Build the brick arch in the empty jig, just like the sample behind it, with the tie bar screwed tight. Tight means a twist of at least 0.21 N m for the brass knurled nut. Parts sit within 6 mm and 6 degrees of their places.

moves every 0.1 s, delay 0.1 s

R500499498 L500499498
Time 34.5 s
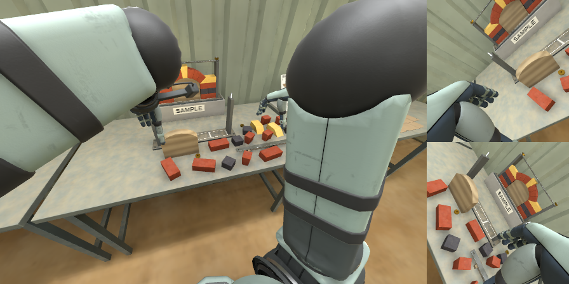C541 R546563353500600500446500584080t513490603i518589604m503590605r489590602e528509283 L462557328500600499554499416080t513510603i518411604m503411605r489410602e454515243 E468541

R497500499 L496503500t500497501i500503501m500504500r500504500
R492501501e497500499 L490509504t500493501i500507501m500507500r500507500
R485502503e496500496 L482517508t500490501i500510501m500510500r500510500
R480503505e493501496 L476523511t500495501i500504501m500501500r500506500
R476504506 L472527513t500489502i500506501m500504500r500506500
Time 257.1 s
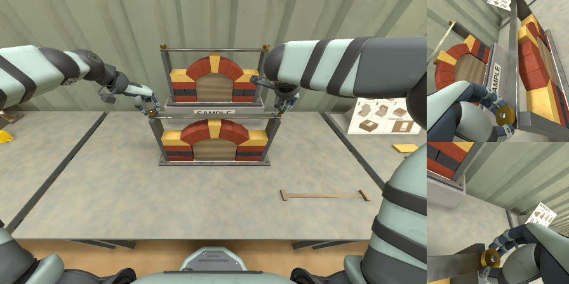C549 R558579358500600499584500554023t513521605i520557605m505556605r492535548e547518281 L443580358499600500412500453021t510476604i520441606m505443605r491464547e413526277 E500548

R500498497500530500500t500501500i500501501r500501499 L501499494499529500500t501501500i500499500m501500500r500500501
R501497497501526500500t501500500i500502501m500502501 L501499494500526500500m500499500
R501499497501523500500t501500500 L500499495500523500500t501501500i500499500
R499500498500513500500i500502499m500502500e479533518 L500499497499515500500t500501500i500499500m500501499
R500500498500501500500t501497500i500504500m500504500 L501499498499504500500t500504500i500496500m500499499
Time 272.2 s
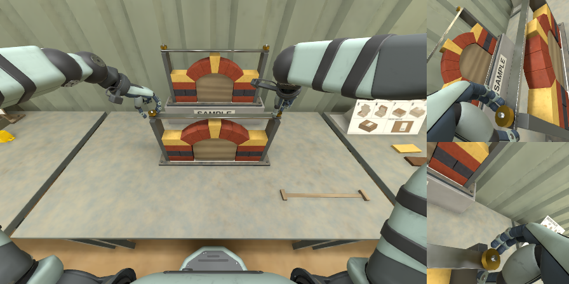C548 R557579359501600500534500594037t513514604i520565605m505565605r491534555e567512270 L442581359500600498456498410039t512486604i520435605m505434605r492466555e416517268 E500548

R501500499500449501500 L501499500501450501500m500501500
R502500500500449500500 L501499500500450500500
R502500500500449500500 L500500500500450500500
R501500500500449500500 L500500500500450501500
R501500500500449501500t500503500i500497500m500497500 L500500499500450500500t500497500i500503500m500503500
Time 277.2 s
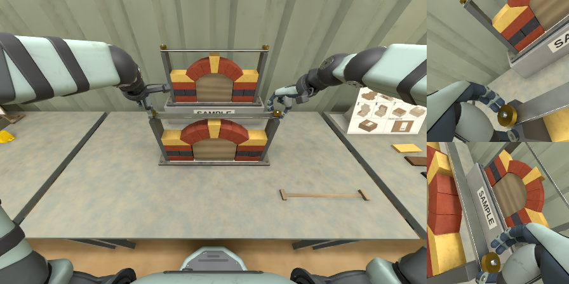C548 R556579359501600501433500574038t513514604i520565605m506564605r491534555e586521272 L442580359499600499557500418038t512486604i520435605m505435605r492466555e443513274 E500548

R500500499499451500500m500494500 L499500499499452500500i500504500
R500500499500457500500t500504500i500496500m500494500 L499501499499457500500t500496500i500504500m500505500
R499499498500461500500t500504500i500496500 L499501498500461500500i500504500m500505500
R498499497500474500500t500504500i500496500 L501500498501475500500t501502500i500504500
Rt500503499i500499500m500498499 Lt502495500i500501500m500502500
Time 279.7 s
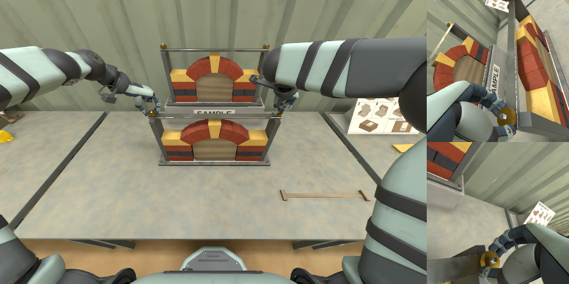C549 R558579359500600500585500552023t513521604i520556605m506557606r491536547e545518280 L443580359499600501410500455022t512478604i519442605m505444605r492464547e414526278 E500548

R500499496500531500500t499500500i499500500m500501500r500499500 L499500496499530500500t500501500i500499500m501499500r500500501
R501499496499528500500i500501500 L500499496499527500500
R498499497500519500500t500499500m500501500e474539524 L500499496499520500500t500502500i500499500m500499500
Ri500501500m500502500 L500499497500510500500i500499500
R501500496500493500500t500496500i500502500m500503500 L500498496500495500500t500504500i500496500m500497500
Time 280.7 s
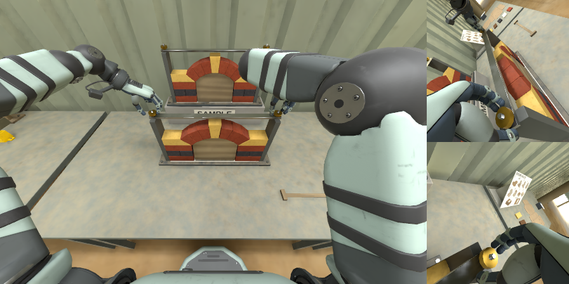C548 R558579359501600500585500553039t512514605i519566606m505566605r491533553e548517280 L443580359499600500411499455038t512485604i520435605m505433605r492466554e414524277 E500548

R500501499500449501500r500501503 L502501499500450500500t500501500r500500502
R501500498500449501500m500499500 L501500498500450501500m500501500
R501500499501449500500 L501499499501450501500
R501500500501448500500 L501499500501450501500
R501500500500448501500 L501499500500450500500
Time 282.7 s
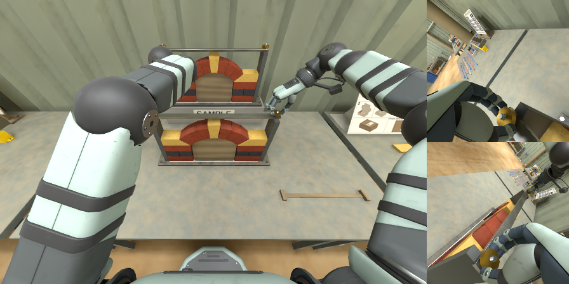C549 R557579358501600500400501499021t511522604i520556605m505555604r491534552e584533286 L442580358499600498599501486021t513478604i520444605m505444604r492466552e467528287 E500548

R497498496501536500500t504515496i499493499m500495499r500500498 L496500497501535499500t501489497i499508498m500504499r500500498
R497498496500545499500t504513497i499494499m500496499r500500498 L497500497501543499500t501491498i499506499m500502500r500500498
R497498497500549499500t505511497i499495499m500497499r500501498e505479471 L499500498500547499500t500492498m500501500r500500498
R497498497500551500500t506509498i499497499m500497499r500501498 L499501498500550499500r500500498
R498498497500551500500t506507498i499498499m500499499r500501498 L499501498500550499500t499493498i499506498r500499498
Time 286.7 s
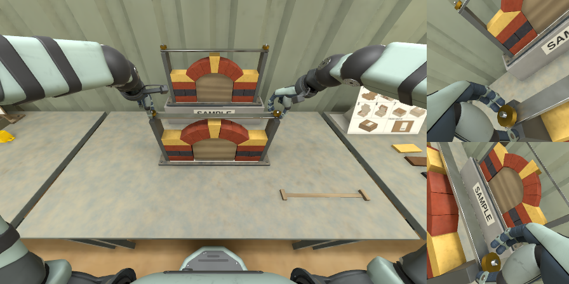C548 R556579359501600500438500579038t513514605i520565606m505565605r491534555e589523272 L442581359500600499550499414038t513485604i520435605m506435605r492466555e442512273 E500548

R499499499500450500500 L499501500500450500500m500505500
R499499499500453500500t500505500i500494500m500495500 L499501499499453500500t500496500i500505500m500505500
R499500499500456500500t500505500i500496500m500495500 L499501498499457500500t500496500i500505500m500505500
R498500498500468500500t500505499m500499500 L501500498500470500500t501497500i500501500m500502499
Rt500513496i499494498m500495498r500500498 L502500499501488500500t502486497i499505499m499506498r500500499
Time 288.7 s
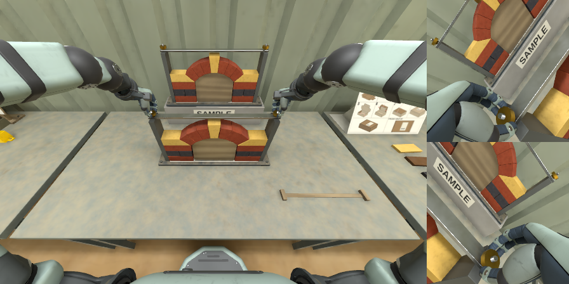C548 R557580359500600500520500598023t513522604i520558605m505558605r491536548e574514271 L442581359498600499471499404022t513477604i520441606m505444605r492464547e417516267 E500548

R499499498500551500500t503510498i499492498m500494498r500500499 L501499497500552499500
R501500497500552500500t501509498m500493497 L503499496499552499500m501502499
R501499496500547500500t500509498m500492497r500501499e439521530 L503499494500547500500t501497499i499509498
R500499496500529500500t499506499i499495499m500493498e461518521 L501499494500528500500
Rt499507498e490511513 L500500495500509500500t501496499i499507498
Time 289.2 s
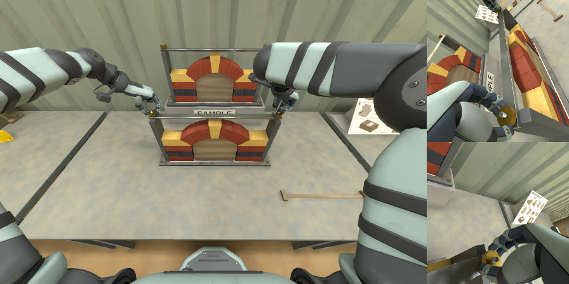C549 R557580358500600500589500546020t515524604i520556605m505558605r491536547e548519281 L443581358499600500407499462022t510477604i520441606m505444605r492464547e413526277 E500548

R501499494500503500500t500505498i499496499m500495498 L501499494500504500500t500496500i500505499
R501499494500510500500t500502499i500499499m500498499 L500499494500510500500t500499500i500501500m500501500
R500499495500517499500t499500500i500500499m500501500 L500499495499517500500t499500500i500499500m500499500
R500499496499520500500t499500500i500501500 L500499495499520500500
R501499496499521500500m500501500 L500499495500520500500t499501500i500499500m501500500
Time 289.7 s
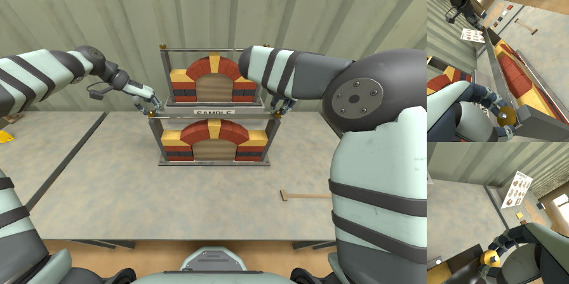C549 R557580358501600500597499526023t515522604i521557605m506559605r491537547e540526288 L443581358500600500402499482025t511479604i520440606m505442605r492464547e414530283 E500548

R500500497500519500500t500499500i499500500m500501500 L500499497500518501500m500501499
R498499499501511500500t500498500i499502500m500504500 L500500499500512501500t500503500i500496500m500499499
Rt499493500i499505500m500506500r500498503 L501499499t501506500i500495500m500495499r500501503
R502500496500494500500i499505500m500505500r500498505 L501498497500494500500t502506500m500494499r500501504
R503500496500485500500t498495501i499505500r500498506e522471487 L501498497500486500500i500498500m500495500r500501505
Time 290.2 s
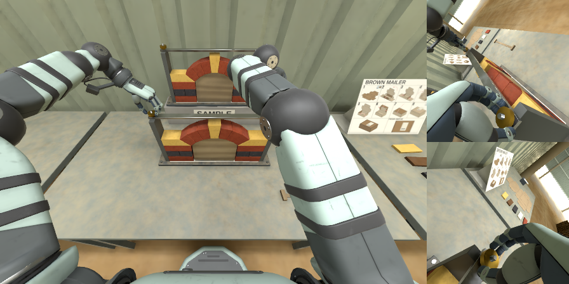C549 R557579359500600500600500505033t515518604i520563605m506564605r492535549e532534292 L443581358499600500400499503033t511482604i520436606m505438605r492465549e415533286 E500548

R502499496500482500500t498498500i500502500m499500500r500499505e524470482 L501498497500482500500m500499500r500501505
R501500497500481500500i501500500m500499500 L502499498500481500500r500501504
R501500499500481501500m500499500r500500502 L501500499500482500500
R501501501500474501500i500499500 L501500500500475500500
R501501500500460500500r500500501 L501500500500461500500r500500501
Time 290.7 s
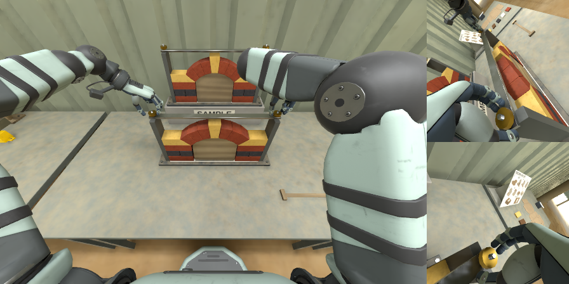C548 R557579359500600500591500541038t513515604i520565605m505565605r492534555e547519282 L442581359499600499405499468038t512485604i520435606m505435605r492466555e414526278 E500548

R501500497501452500500e557482473 L502499498501453500500
R502499496501449501500 L503499496501450501500
R502500498500449501500 L502500498500451501500
R501501501500448500500 L501500501500450500500
R501501502500450500500 L500500502500450500500
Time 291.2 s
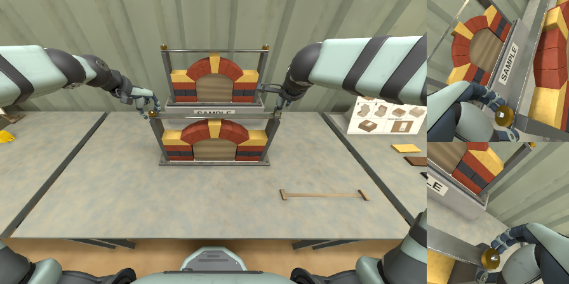C548 R556579359501600501512499599037t513515604i520565605m506565605r492534555e577515270 L442581359499600499476499403038t512485604i520435606m505435605r492466555e421514268 E500548

R501501500500449500500 L500500500500450501500
R501500499500448501500 L501499499500450501500
R502499498499449501500 L501499499500450500500
R501499499500449500500t500503500i500496500m500496500 L500500499500450500500t501497501i500504500m500503501
R499500500500449500500t500504500i500495500m500495500 L499501499500450500500t501495501i500506500m500504501
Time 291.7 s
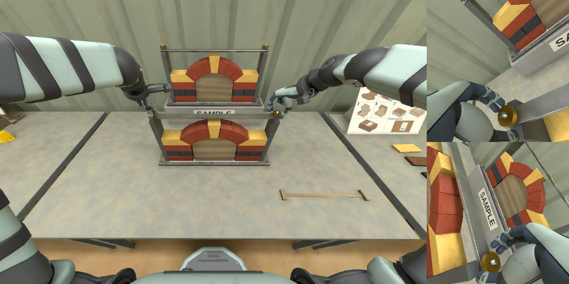C548 R556579359500600501431500572037t513515604i520565605m506565605r492534555e589524273 L442581359499600499559499419037t512485604i520435606m505435605r492466555e446513274 E500548

R499500500500452500500t500504500i500495500m500495500 L499501500500452500500t501495500m500504500
R499500499500455500500t500504500i500494500m500495500 L499500499500456500500t500495500i500506500m500505500
R499500498500461500500t499500500i500499500m500499500 L500500498500462500500t500496499i500502499m500502499
R498499497500477499500t500508499i500496499m500497499r500500499 L501500498500477500500t501487497i499506498m500505498r500500499
R498499497500493499500t502521494i499490497m499490496r500500497 Lt503477493i499509497m500509497r500500497
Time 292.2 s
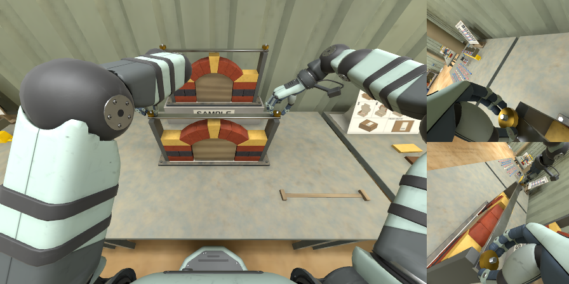C549 R557579359500600501400500497027t513518604i520558605m506559605r492534555e584534287 L442581359500600499599500488026t512481605i520443605m505441605r492466555e468529288 E500548

Rt503528490i498486496m499486495 Li499510497m500508497
Rm499489496
Rt503523492r500500498 L497499497500503500500r500500498
Rt503520493i499489497m500492497r500500498 L496499498500518500500t503483495r500500498
Rt502515496i500491498m501494498r500500498 L496499499500534499500t503485495i499508498m500504498r500500498
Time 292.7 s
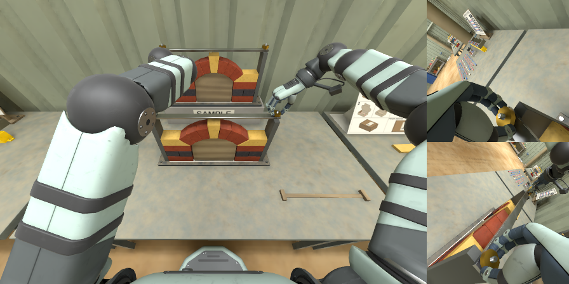C549 R557580358500600501400500495021t512522604i519557605m504555604r492534552e584534287 L442581358499600498599501484021t512478604i520443605m505444604r492466552e464525285 E500548

Rt502512497i500493498m501495499r500500498 L497499499501542499500t501486496i499507499m500503500r500500498
Rt502510498i500494499m501496499r500500498 L498499500501546499500t498488497i499505499m500501500
Rt503508498i499496499m500498499r500501498 L499499500501546499500t497495499i500502499m500500501r500499500
Rt503506499i499498500r500501498 L499498498501543500500t497500500i500499500m500500499r500500501
Rt503505499m500499499 L498498497500529500500t496501500i500498500
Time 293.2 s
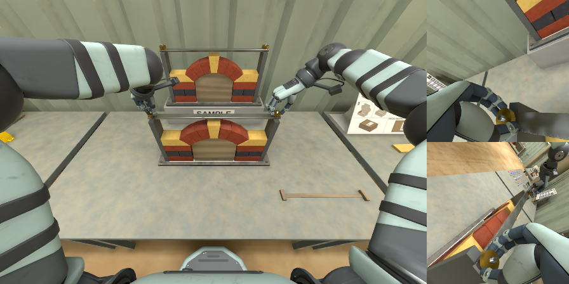C549 R556579358500600501400500495023t511521604i520556605m505556605r492534549e584534287 L442581359499600499557499418022t518478604i520444604m505444604r492466550e439512270 E500548

Rt503507499i500496499m500498500r500501499 L498498498500510499500t496501500i500498500m500500499
Rt503511498i500496499m500497500 L499498499500486499500t498500500m500499500
Rt503512498 L500499499500466500500t499502500i500497500m500497500
Rt504512497m500497499r500501499 L501500499500457500500t499506500i500494501m500494501r500500501
Rt504510498 L500501499500454500500t498499500i500499501m500499502r500500505
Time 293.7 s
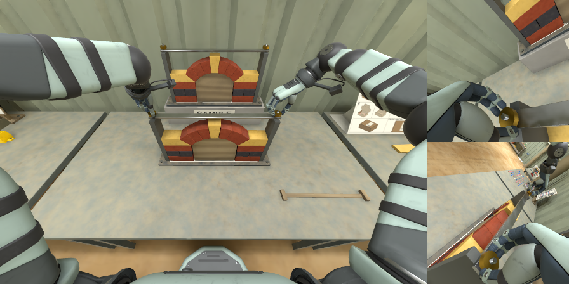C548 R557579359500600501400500495023t511520604i520556605m505556605r492536547e584534288 L442580359500600499576499435030t514483605i520440605m505441604r492466551e449514276 E500548

Rt504508498i499497499m500498499 L498502498500455500500i500505501m500503502
Rt503507499 L498501498500458501500t499498500i500510500m500508501
Rr500500501 L500501498500472500500t500493499i500502499m500501499r500500501
Rt503509498 L502501498501490500500t502481495i499505498m500504497r500500498
Rt503510498i500495499m500497499 L499500497500498500500t504468489i498512496m500513494
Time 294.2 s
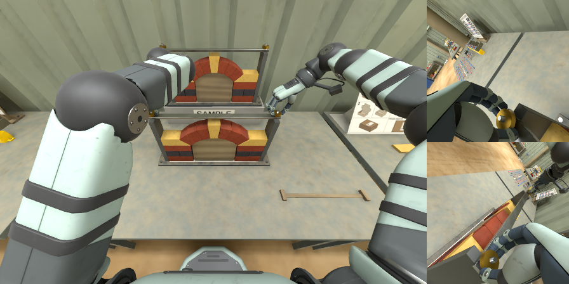C549 R557579358500600501400500495023t512520604i519556605m505556605r492536547e584534287 L442581359500600500599500489025t512481605i520444605m505443605r492466556e467529288 E500548

L497500497i498515495m500515494r500500497
Ri500496499r500500499 Lt502477492i499513496m499513495
Rt503509498 Lt501476491r500500498
Lt500472490i498513496m499514495r500500498
Lt501469487i498514495m500515494r500500498
R498499497499503500500t504514496i499493498m500495498r500500501 L497500497500503500500t501467485i497515494m500516493r500500498
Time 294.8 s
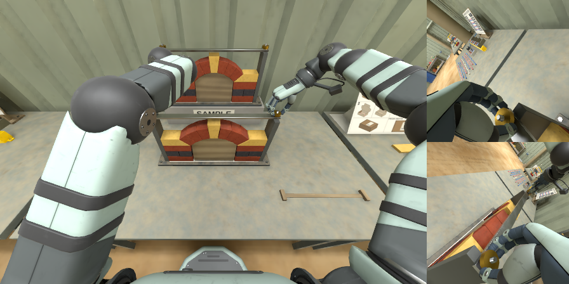C549 R557579358500600501400500495023t512521604i520556605m505556605r492536547e584534287 L442581359500600499599500490020t514478604i520445605m504444605r492466551e468530289 E500548

R498499497499513500500t505524492i498488497m500490496r500499501 L497500497500513500500r500500498
R498499497500522500500t506533485i498483494m500485493 L497500497500522501500t500467485r500500498
R497498496500525500500t506532486 L498499497501525500500r500499498
R497498497500525500500t507533485i497482493m500485493r500500499 L498499497501525500500
R497498497500526500500r500501499 L498499498500526500500t493468485i499516494m501513494
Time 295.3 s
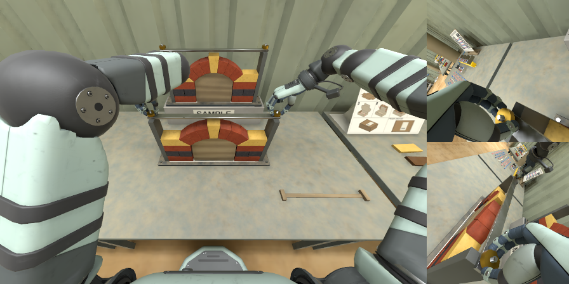C549 R556579358500600500404500527020t510522604i521555605m505555604r492536548e587528279 L442581359499600499591500460019t520477604i518445605m503446604r492466548e455518280 E500548

R498498497500522500500t509533485i497483494e506494488 L499499498500523500500
R498498497500512500500 L499499499500513499500t489469485i500517494r500499499
L499499499500505499500
R497498497500501500500t509531486m499485494 Lt487469485
R497498497 L498499498t487470486i497514495r499499499
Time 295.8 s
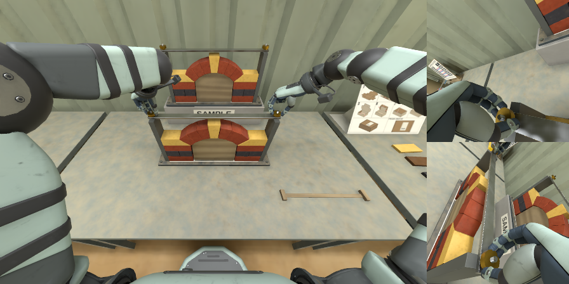C548 R557579358500600500413499550020t510523604i520555605m506556604r492536547e589526275 L442581359500600499578500438017t521476604i521446604m503445604r492464547e449515277 E500548

R497498497500503500500t509530487i497484494m499486494 L498499498501502500500t486471487i497512496m501512495
R496498496500513499500t509529488 L498499498501504500500
R496498496500521499500 L498499498500507500500t485472487
R496498496500524499500 L497499497500508500500
R496498496500525499500 L497499497501508500500t486473488i498511496m502513494
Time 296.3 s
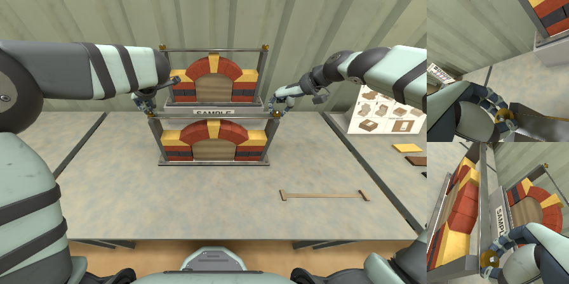C549 R557579358500600501427500568020t511522604i519556605m506556605r492536547e589523271 L442581359499600500574500433018t519476604i521446605m503444605r491464546e447514275 E500548

R496498496500525500500 L497499498500509500500
R496498496500521500500 L497500498500508500500
R496498497500511500500 Lt495474489
R497498497500504500500
Rt511529488i498484495m499485494 L498499500500502499500t498474490
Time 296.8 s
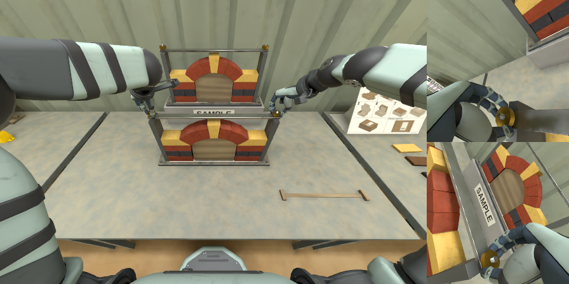C548 R557580359501600501453500588020t510523604i519556605m506556605r492536547e588520268 L442581359499600500568501426015t501473602i522445605m504446604r491464546e445513274 E500548

Lt509482494i496513496m501510496
Lt517490497i497509497m500506497
R497498496500502500500 Lt512497500i497507498r500500501
R496498496500510500500t511528488m499486494 Lt508505503i498502499m500499499r501501503
R496498497500517500500 Lt508520507i500493501m501490502r501502506
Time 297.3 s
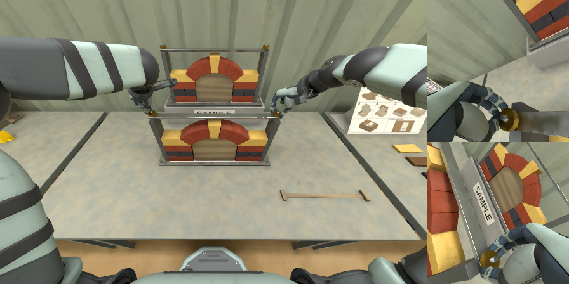C548 R557579358501600501457500590020t510522604i519556605m505556605r492536547e588519267 L441581359499600500567500426000t502456596i520447604m505451602r491464547e444513274 E500548

R496498497500520500500 Lt506527508i500489501m501485503r500500506
R496498497500521500500 L505499498t507531508i500488501r500502506
R497499497500521500500 Lt509533507i500493500r500501504
R497499497500518501500t512527489i498485494m501486494 Lt512531505
R497498497500510500500 Lt516524502
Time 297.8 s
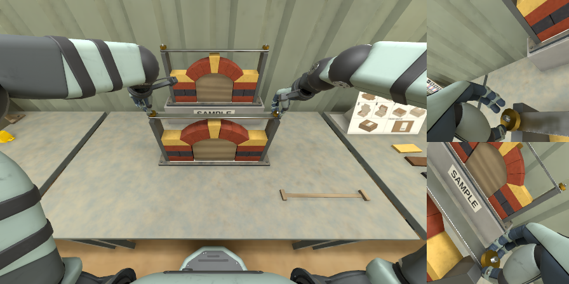C548 R557580359500600501495499600020t510523604i519556606m504556605r492536547e581516268 L442581359499600500566500425040t509489604i520435605m506436605r492466555e444513274 E500548

Lt506502501
Lt500492500
R497498497500501500500t512529488i498483494m499484493 Lt496488500
hold
hold
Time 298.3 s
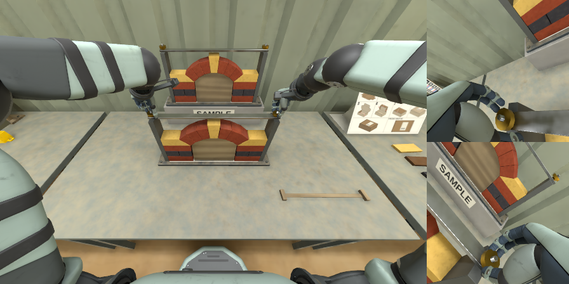C548 R557580358501600501497499600020t510523604i520556605m504556605r492536547e580515267 L442581359499600500566500425040t514488605i520435605m506436605r492466555e444513274 E500548

L497499498
hold
hold
R496498497500508500500 L498499498
R496498497500514500500e488499507
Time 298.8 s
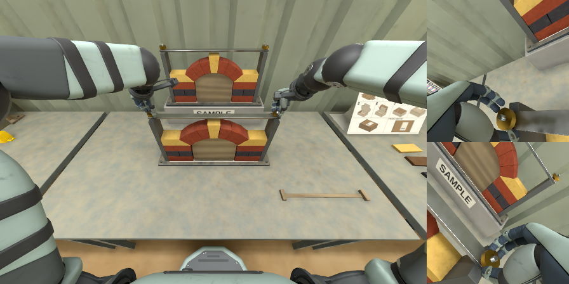C548 R557580358501600500502499600020t510523604i520556605m503556605r492536547e579515268 L442581359499600500566500425038t513486604i520435605m506436605r492466555e444513274 E500548

R495498497500516500500e486499508
R496498497500516500500
R496498497500510500500t514528488
R496498497500504500500
hold
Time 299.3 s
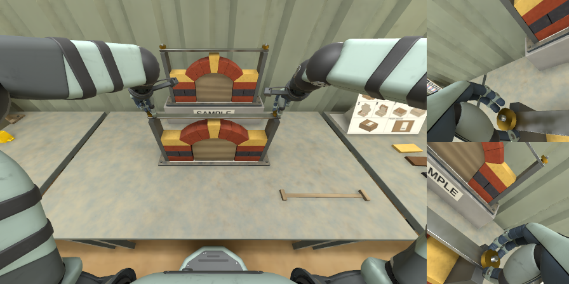C548 R557579358501600500521500598020t509524604i520556605m503557605r492536547e575514269 L442581359500600500566500425038t513486604i520435605m506436605r492466555e444513273 E500548

hold
Rt512521492i497487496m501488495
Rt505507499i499495499m501496499
R496497497t500499500i500501500m499500500
Rm499500500
R497498498t501499500m499500500
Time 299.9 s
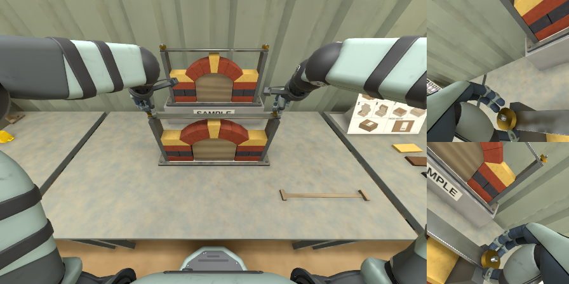C548 R556579358500600500522500598024t509522604i521558605m503560606r492536547e575514269 L442581359500600500566500425038t513486604i520435605m506436605r492466555e445513274 E500548

Rt500499500i500500499m500499499
Rt500497500i500502500m500501499
Rt501493500i500507500m501505499r500499502
Rt502492500i499508500m501507499r500498505
Rt503494500i499505500m503506499r500498505
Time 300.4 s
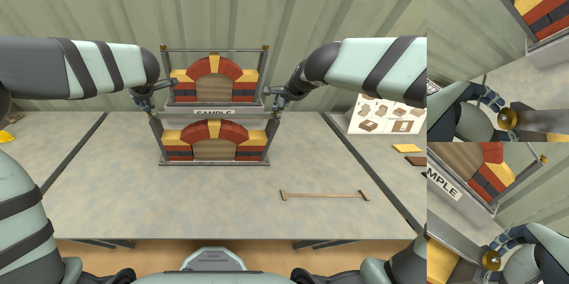C548 R556579358500600500522500598037t510515604i520565605m503566605r492535550e574514270 L442581359500600500566500425038t513486604i520435605m506436605r492466555e445513274 E500548

Rt503497501i499501500m502502500r500498506
Ri500499500m501498500r500499504
R501500499r500500503
R502500499m500498500
R501500499r500500501
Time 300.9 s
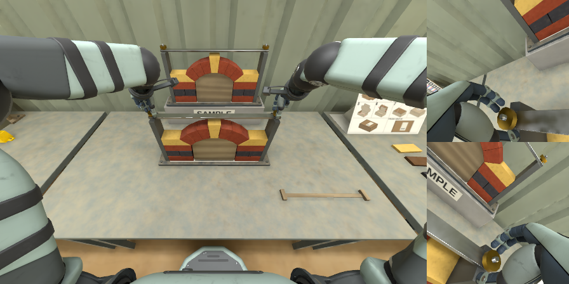C548 R557579358501600500522500597038t512513605i520565605m505565605r492534555e575514270 L442581359500600500566500425038t513486604i520435605m506436605r492466555e445513274 E500548

hold
hold
R501494499t500499499i500501500m500501500 L499491498t500501500i500498500m500498500
R501488498t500496499i500505500m500505500 L498482496t500505500i500495500m500494500
R502480496t500492500i500508500m500508500 L496475493500502500500t500508500i500492500m500491500
R503475494t500490500i500510500m500510500 L494472489500505500500t500510500i500491500m500491500
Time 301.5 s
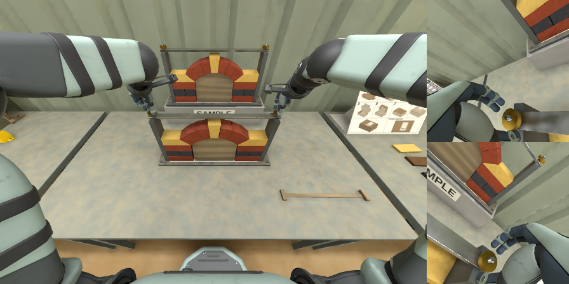C548 R557576358500600500522500598043t512512604i520567605m505567605r492534555e574513268 L442576358500600500566500425043t513488604i520432605m506432605r492466555e445511271 E500548

R508476487 L489477484500509500500
R513481480 L486485479500513500500
R517486475 L485489477500515500500
R518489474 L485491477500515500500
R517490477e519502483 L487492480500514500500e462502482
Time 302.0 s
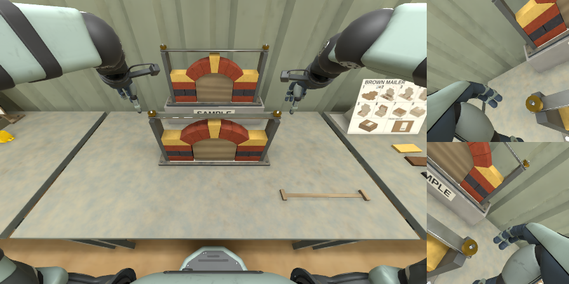C548 R564566349501600501522499597060t512503604i520576605m505576605r492534555e580510257 L435566349499600500548500412059t513497605i520425605m506425605r492466555e433506257 E500548

R515492481e525509492 L489493483500512500500e454511493
R511494487e522510498 L490494487500507500500e462512498
R507495491e514508500 L492495490500503500500e476509499
Re507504501 L496496493e489505500
R501498497 L499498496
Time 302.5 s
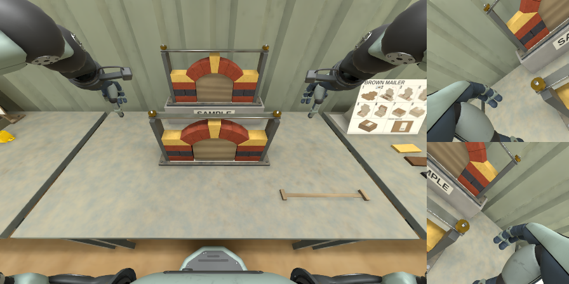C548 R571562342501600501522499597060t512503604i520576605m505576605r492534555e590514254 L430563342500600500534500406060t513497605i520425605m506425605r492466555e416511253 E500548

hold
hold
hold
R500500499
L501499499
L502499500
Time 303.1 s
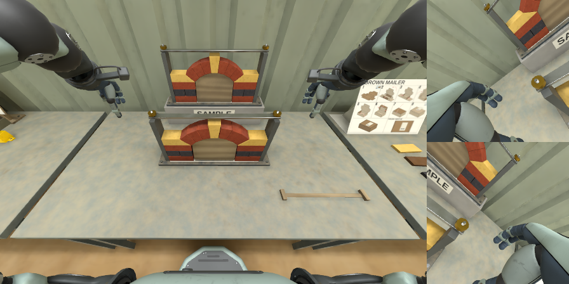C548 R571562342501600500522499597060t512503604i520576605m505576605r492534555e590514254 L430563342499600500534500406060t513497605i520425605m506425605r492466555e416511254 E500548

hold
L501500499
hold
hold
hold
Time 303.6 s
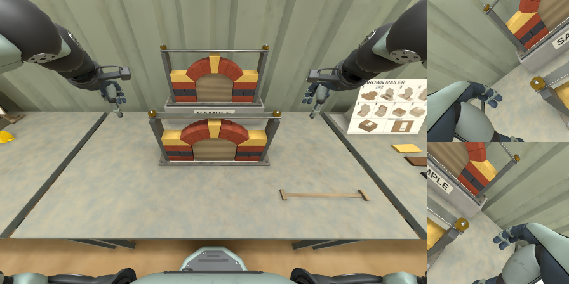C548 R571562342501600500522499597060t512503604i520576605m505576605r492534555e590514254 L430563342499600500534500406060t513497605i520425605m506425605r492466555e416511254 E500548

hold
hold
hold
hold
